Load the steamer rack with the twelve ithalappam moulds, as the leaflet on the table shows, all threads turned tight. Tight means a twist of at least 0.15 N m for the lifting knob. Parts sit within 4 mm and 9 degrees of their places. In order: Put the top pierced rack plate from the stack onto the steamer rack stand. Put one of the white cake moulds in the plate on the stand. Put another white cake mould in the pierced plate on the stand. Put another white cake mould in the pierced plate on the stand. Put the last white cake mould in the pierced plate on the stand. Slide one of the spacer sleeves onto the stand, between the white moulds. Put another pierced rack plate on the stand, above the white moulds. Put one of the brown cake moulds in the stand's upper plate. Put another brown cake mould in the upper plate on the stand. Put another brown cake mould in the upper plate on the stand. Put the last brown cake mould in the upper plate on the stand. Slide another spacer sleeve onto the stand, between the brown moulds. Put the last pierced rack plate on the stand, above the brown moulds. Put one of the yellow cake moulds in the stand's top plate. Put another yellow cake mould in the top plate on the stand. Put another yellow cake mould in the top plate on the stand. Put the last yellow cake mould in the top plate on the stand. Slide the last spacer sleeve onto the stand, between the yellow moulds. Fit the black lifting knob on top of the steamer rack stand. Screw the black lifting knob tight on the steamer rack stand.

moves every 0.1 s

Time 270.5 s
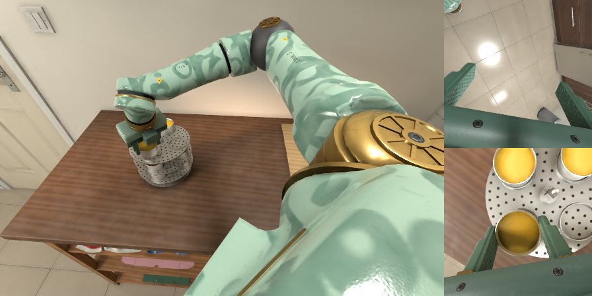C546 R443611357478594526575500566054e523539357 L405575233487586451444453432110e399497196 E447546

hold
hold
R499504501
R500508502
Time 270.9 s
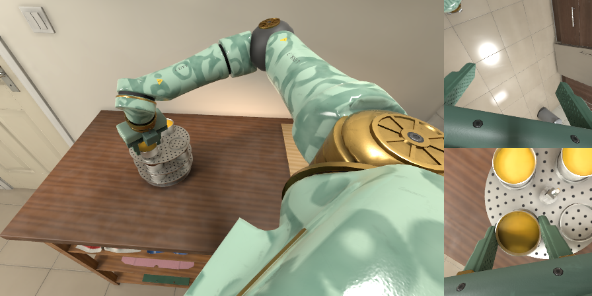C546 R443612357478594526575500566054e524540357 L405575233487586451444453432110e400497196 E447546

R500510501
R500509500
R500505500
hold
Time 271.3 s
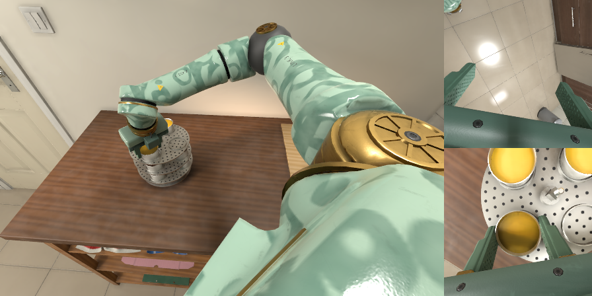C546 R442615358478594526575500566054e523542357 L405575233487586451444453432110e399497196 E447546

hold
R501500499500500500512
hold
hold
hold
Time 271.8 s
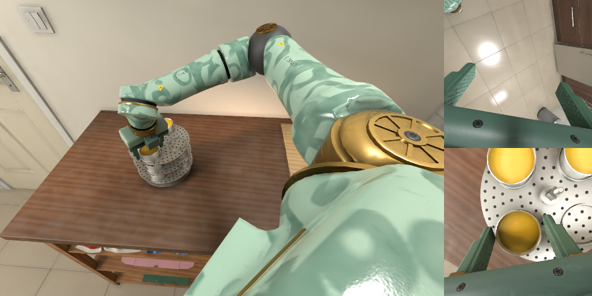C546 R442616358478594526575500566066e523542357 L405575233487586451444453432110e399497196 E447546

R501499499
R505498495
R510496488
R518493480
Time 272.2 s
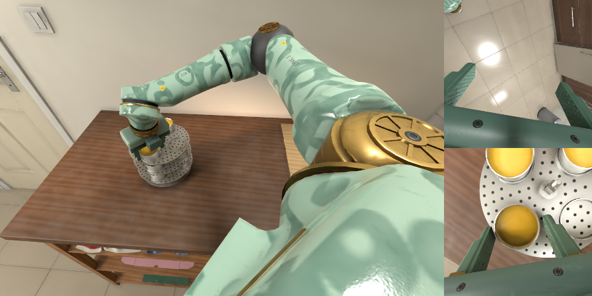C546 R444615355478594526575500566066e524541357 L405575233487586451444453432110e399497196 E447546

R524491476500499500500
R528493485498494498500
R531497500496488496500
R530500513495485495500
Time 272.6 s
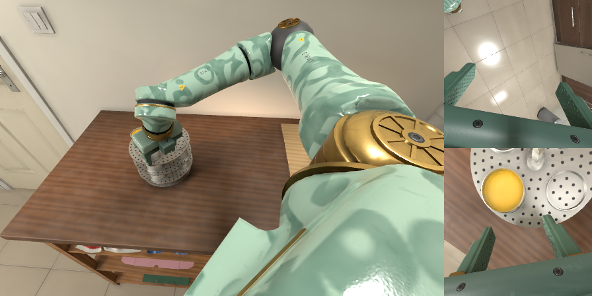C546 R454612349478595523571500570066e535540358 L405575233487586451444453432110e399497197 E447546

R527502521495483495500
R524503524495483494500
R523503525496483494500
R523503525496483494500
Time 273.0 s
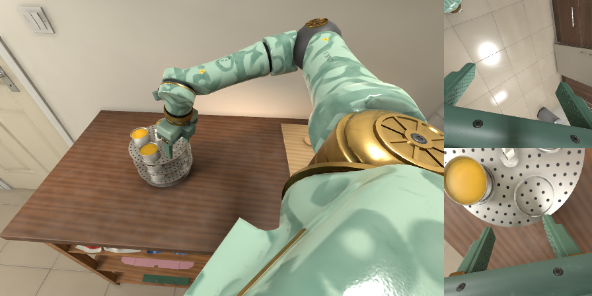C546 R465613358481597512552500585066e546540357 L405575233487586451444453432110e399497196 E447546

R523504526497483494500
R523505526497483494500
R522507526498482494500e504498499
R522511527498482493500e500498500
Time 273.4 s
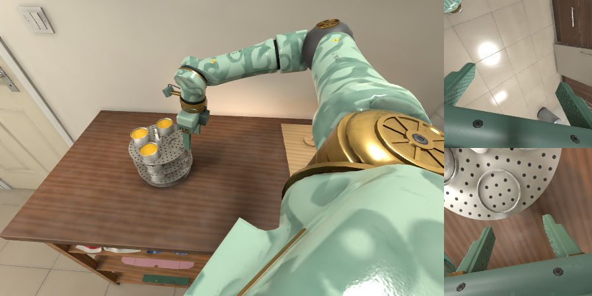C546 R474615369487599504530500596066e550540356 L405575233487586451444453432110e399497196 E447546

R522517527499483493500e495500501
R522526526499483493500
R520533524500484494500
R516538517500489496500
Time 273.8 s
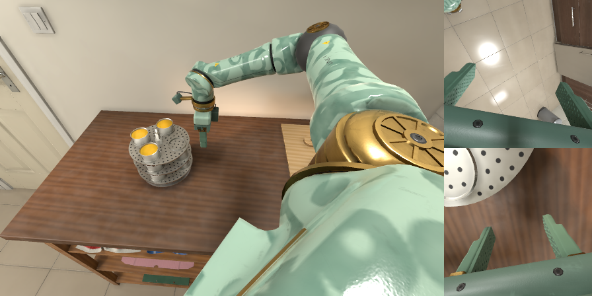C546 R484626382497600499502501600066e547542356 L405576233487586451444453432110e399497196 E447546

R510537510501493497500
R504530505
R501521502
R501511500
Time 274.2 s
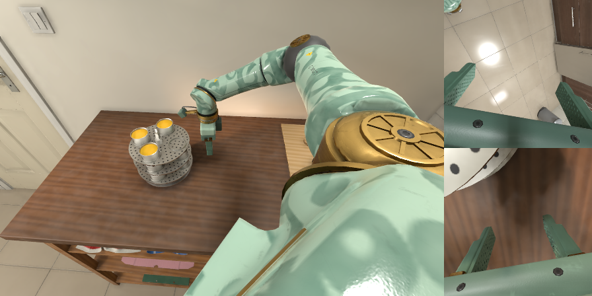C546 R487640385500600500496500600066e542547357 L405576233487586451444453432110e399497196 E447546

hold
hold
R500499500
R500499500500499500500
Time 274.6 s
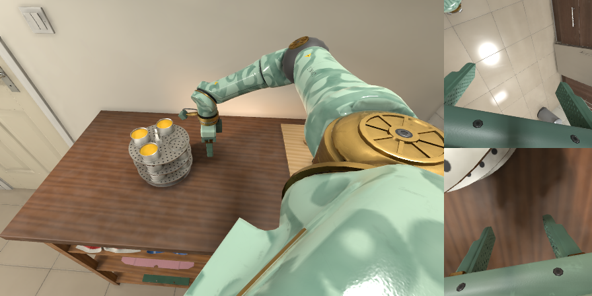C546 R487641385500600500496500600066e542548357 L405576233487586451444453432110e399497196 E447546

B496496494
B488490483
B480484472
B474479464
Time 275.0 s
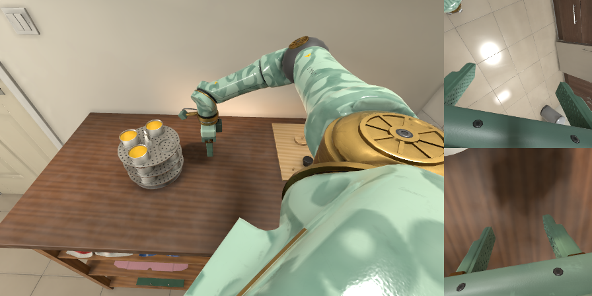C546 R487640385500600500495500600066e543547357 L405576233487586451444453432110e400497196 E447546

B470476458
B469476457
R499500499 B471477459
B476480465
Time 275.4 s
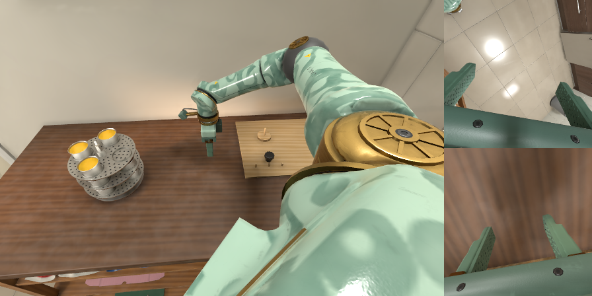C546 R487641385500600500495500600066e546548356 L405575233487586451444453432110e400497198 E447546

B483485475
B491492487
B495495492
B493491487
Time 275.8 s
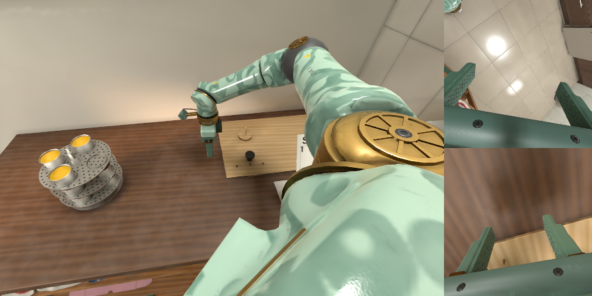C546 R487641385500600500495500600066e542548357 L405576233487586451444453432110e399497196 E447546

B487483477
B482477468
B478473461
B477471458
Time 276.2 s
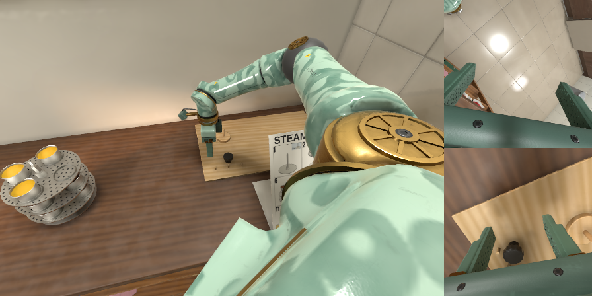C546 R487641385500600500495500600066e546548356 L405575233487586451444453432110e400497198 E447546

B477471460
B480474464
B484480471
B490487481
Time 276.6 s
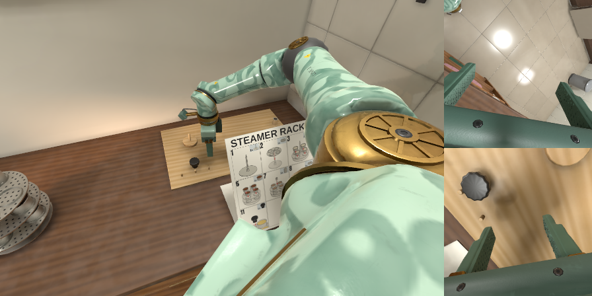C546 R486641385500600500495500600066e541548356 L405575233487586451444452432110e398497196 E447546

B495493491
B497493491
B494486483
B489478472
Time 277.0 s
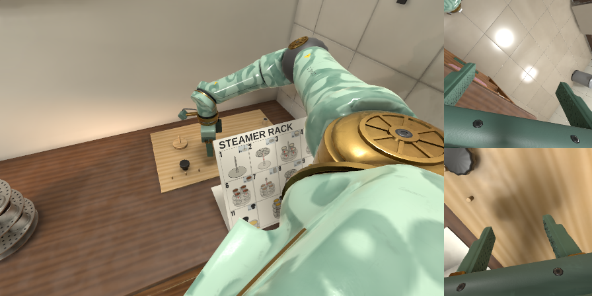C546 R487640385500600500495500600066e544548358 L405576234487586451444453432110e401497197 E447546

B485471464
B484467458
B484466457
B484469460
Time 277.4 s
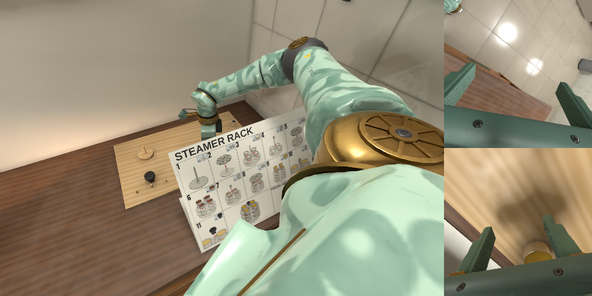C546 R487641385500600500495500600066e542548357 L405575233487586451444453432110e399497196 E447546

B487473467
B490480475
B495489486
hold
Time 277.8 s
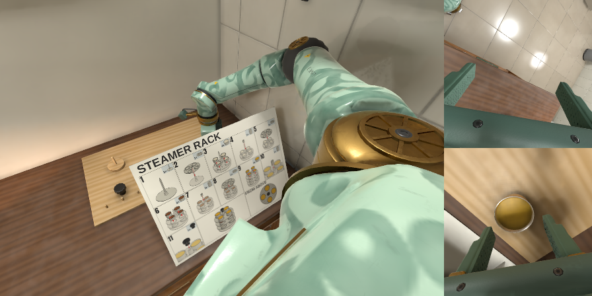C546 R486641385499600500495500600066e541548356 L405575233487586451444452432110e398497196 E447546

hold
hold
hold
hold
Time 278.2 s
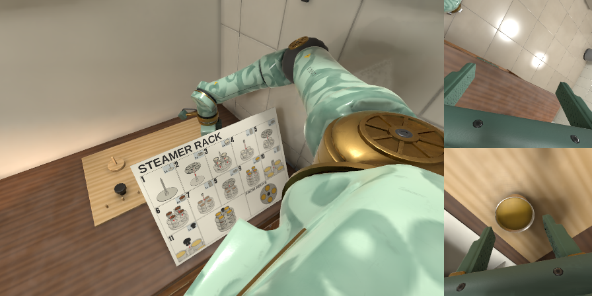C546 R487641385500600500495500600066e542548357 L405576233487586451444453432110e399497196 E447546

hold
hold
hold
hold
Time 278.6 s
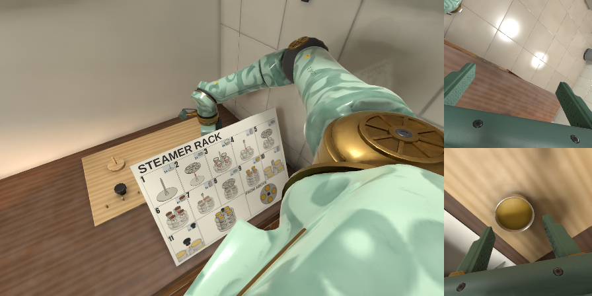C546 R487641385500600500495500600066e542548357 L405576233487586451444453432110e399497197 E447546

R500500500
R497503499
R494507497
R494513497
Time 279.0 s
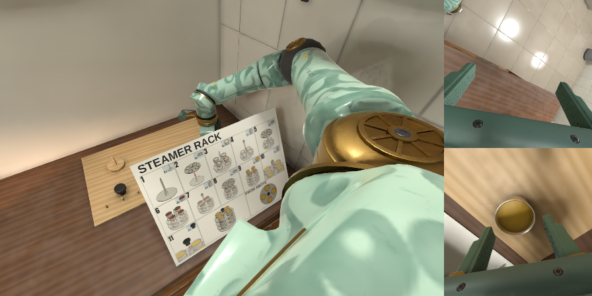C546 R485642384500600500495500600066e541548357 L405576233487586451444453432110e399497196 E447546

R496517498
R499516499
R500513499
R500507500
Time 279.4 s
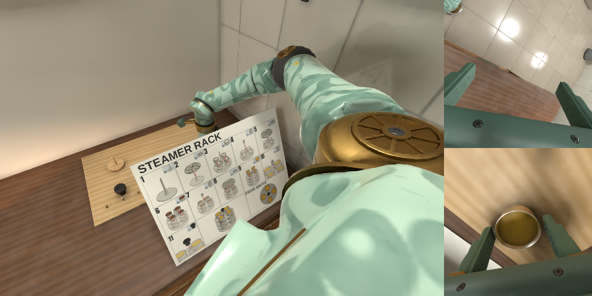C546 R484649384500600500495500600066e537552357 L405576233487586451444453432110e399497196 E447546

hold
hold
hold
R500499500500500500484
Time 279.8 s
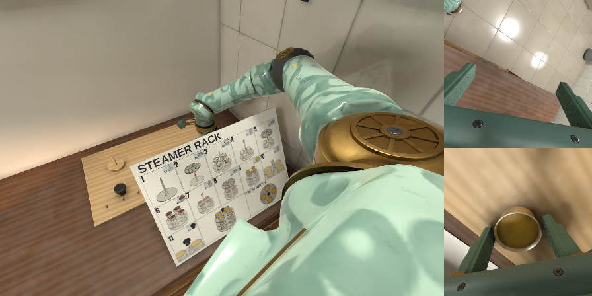C546 R484649384500600500495500600066e537552357 L405576233487586451444453432110e399497196 E447546

hold
hold
hold
R500496499500500500494
R499488498
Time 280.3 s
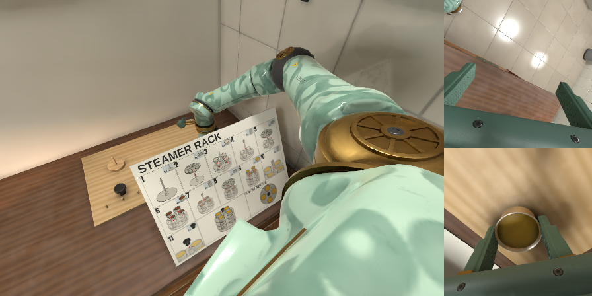C546 R484648384500600500495500600054e537552357 L405576233487586451444453432110e399497196 E447546

R495479496
R489471491500502500500
R482465486500503500500
R476460483500503500500
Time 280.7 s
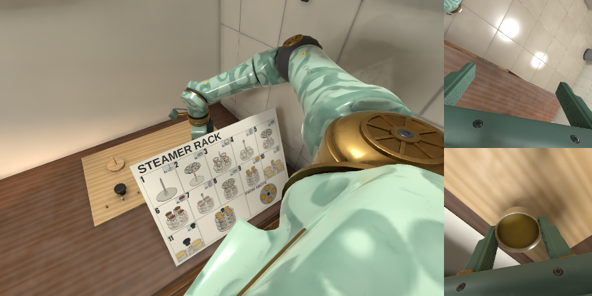C546 R479636380500600500498500600054e539547357 L405576233487586451444453432110e399497196 E447546

R473458481500504500500
R472458480500504500500
R473461481499503499500
R476465483499503499500
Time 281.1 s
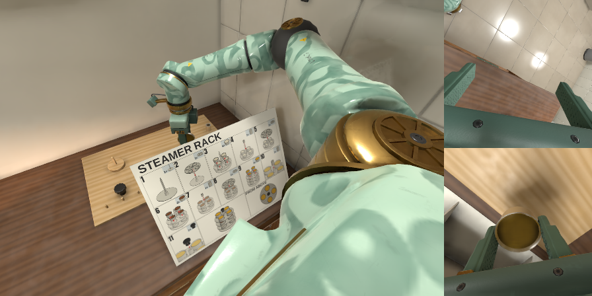C546 R469621373500600500502500600054e535540357 L405576233487586451444453432110e399497197 E447546

R480471486500503500500
R485478489
R491487493500501500500
R497494497
